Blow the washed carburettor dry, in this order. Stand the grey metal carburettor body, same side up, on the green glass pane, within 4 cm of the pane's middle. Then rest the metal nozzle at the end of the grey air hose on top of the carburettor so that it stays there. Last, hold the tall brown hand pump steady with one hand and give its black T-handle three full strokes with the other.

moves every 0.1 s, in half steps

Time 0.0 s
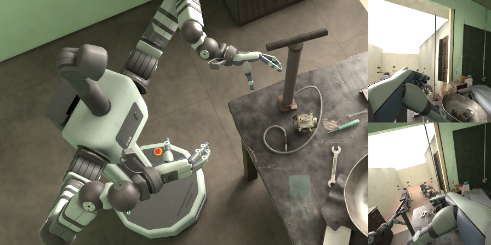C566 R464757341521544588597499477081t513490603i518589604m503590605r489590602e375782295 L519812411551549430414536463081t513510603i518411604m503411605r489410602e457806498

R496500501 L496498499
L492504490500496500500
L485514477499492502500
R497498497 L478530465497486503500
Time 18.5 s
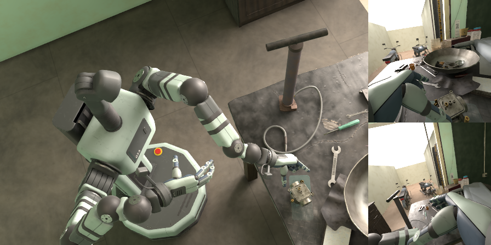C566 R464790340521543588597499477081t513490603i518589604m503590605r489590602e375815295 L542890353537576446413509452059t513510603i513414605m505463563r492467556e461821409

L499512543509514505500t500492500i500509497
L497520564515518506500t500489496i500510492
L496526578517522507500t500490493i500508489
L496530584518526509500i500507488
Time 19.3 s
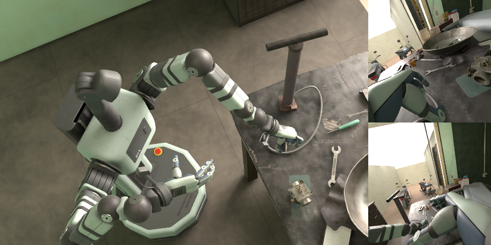C566 R464790340521543588597499477081t513490603i518589604m503590605r489590602e375815295 L541902384513591460402506483032t513494600i514437592m505463563r492467556e466815432

L497530580519526507500t499496491i500503500
L498528578519526507500t500492494
L498524568517522507500t501490496
L497518549511516505500t500497500i500502500
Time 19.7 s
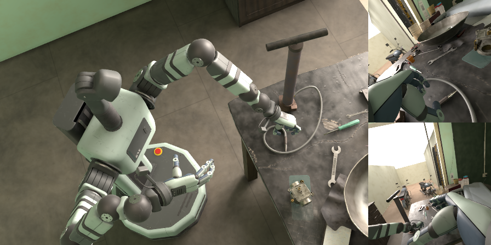C566 R464790341521544588597499477081t513490603i518589604m503590605r489590602e375815295 L540909402500596473400501504022t513486591i514439592m505463563r492467556e468816441

L498512531507510504500t500494499i501507498m500500498r500499498
L498504514t500500499i500500499m500500499r500499500
Lt501497499i500498500
Lt501500500m500500501r500500501
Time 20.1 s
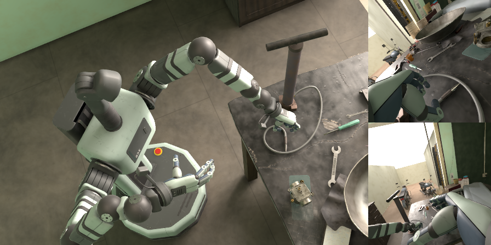C566 R464790340521543588597499477081t513490603i518589604m503590605r489590602e375815295 L540910404498597475400500507019t514484590i514440591m505463562r492466555e469817443

Lt501497500
Lt500498500
hold
L498498499
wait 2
L500516500
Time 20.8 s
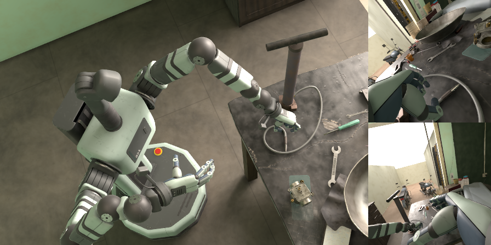C566 R464790340521544588597499477081t513490603i518589604m503590605r489590602e375815295 L540910404498597475400500506018t514482590i514440591m505463562r492466556e469817443

L501532502502500499500
L503540503
L503540503501502498500
L499536504
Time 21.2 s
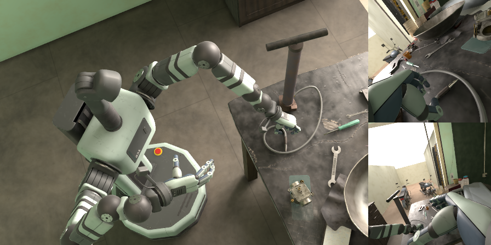C566 R464790340521543588597499477081t513490603i518589604m503590605r489590602e375815295 L541918404499597476400500507018t514482590i514440591m505463562r492466556e472821441

L497528503500500500500
L498514501
hold
hold
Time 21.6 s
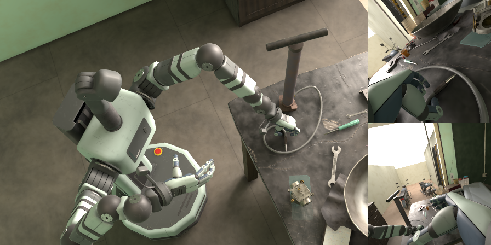C566 R464790340521544588597499477081t513490603i518589604m503590605r489590602e375815295 L541922404498597476400500507018t514482590i514440591m505463562r492466556e474824441

hold
L498500501
L498504501
L498506501
L498506499
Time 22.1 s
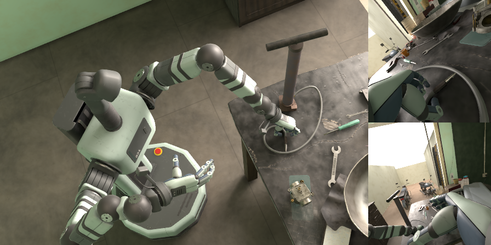C566 R464790340521544588597499477081t513490603i518589604m503590605r489590602e375815295 L541923404498597476400500507018t514482590i514440591m505463562r492466556e475824441

L498506499
L498506501
L498498501
hold
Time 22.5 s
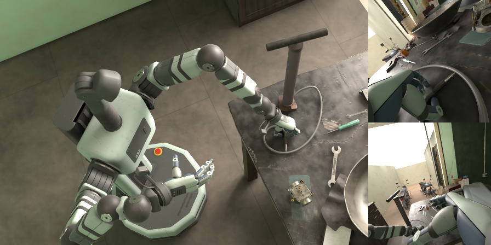C566 R464790340521544588597499477081t513490603i518589604m503590605r489590602e375815295 L541923404499597476400500507017t514481590i514439591m505463562r492466556e475825441

hold
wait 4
Lt500497500i500504500
Lt500496500i500505500
hold
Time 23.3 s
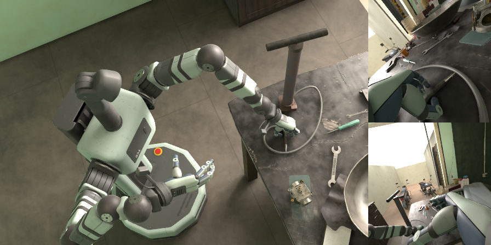C566 R464790340521544588597499477081t513490603i518589604m503590605r489590602e375815295 L541923404498597476400500507014t514480590i514442591m505464562r492466556e475825441

Lt501497500i501505500
Li501505500
Lt501498500
Lt500498500i500505500
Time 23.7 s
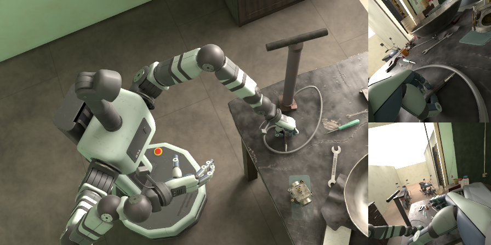C566 R464790340521544588597499477081t513490603i518589604m503590605r489590602e375815295 L541923404498597476400500507008t515476590i515447591m505464562r492466556e475825441

Lt500497500i500505500
Lt500497500i500505500
Lt500497500i501505500
Lt500497500i501505500
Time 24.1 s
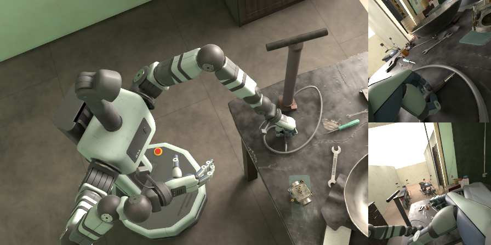C566 R464790340521544588597499477081t513490603i518589604m503590605r489590602e375815295 L541923404498597476400500507003t515473591i515453592m505464562r492466556e475825441

Lt500497500i501505500
Lt500496500i501505499
Lt500495500i501505499
Lt500498499i500502499
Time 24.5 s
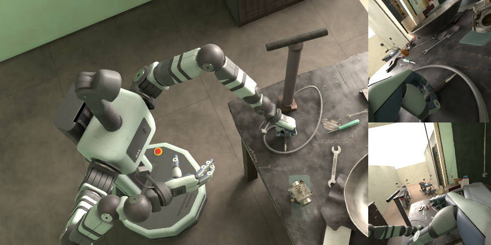C566 R464790340521544588597499477081t513490603i518589604m503590605r489590602e375815295 L541923404499597476400500507001t515472591i516455593m505464562r492466556e475825441

Lt500495497i500505496m500500499r500500499
Lt500492496i501508495m500500497r500500497
Lt501491495i502509494
Lm500500497
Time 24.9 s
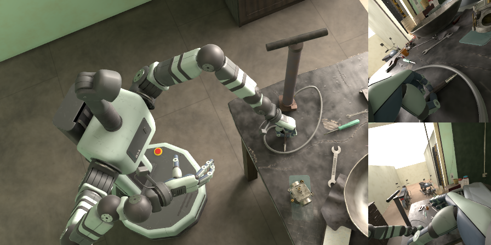C566 R464790340521543588597499477081t513490603i518589604m503590605r489590602e375815295 L541923404498597476400500507000t515472591i517455592m505463560r492466553e475825441

Lt500492496i500508495m500500497r500500498
Lt500494498i501506497r500500498
Lt500495498i501505497m500500497r500500498
Lr500500498
hold
Lm500499499r500499498
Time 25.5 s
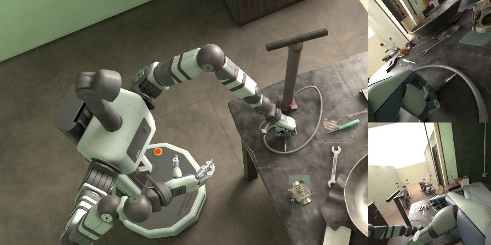C566 R464790340521544588597499477081t513490603i518589604m503590605r489590602e375815295 L541923404498597476400500507000t515472591i516455592m505463556r492466550e475825441

L498488501i501506497
L496472499500498500500
L490466491500488500500
L480474480500476500500m500500499
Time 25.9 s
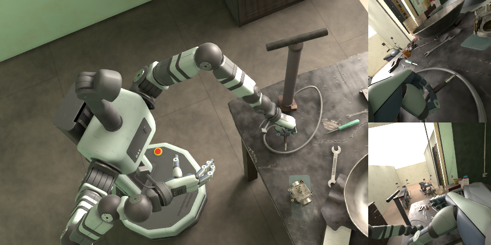C566 R464790341521544588597499477081t513490603i518589604m503590605r489590602e375815295 L540919404499597476400500503001t515472591i516455592m505462555r492465549e472821440

L472484474500470500500t500494498
L470492473502466501500
L470496473502464499500t500494497r500499499
L472498474501464498500
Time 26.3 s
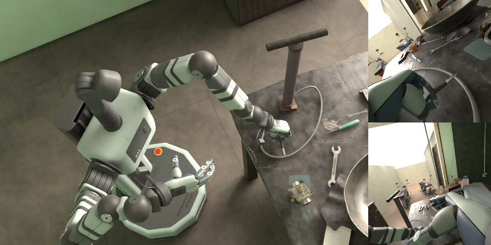C566 R464790340521543588597499477081t513490603i518589604m503590605r489590602e375815295 L535917398505597477402500479001t515472591i516455593m505463554r492465549e468818430

L470500473500464500500i501507496m500500499
L470500473499464502500r500500499
L470498471500464500500t500493497
L472498474502464501500
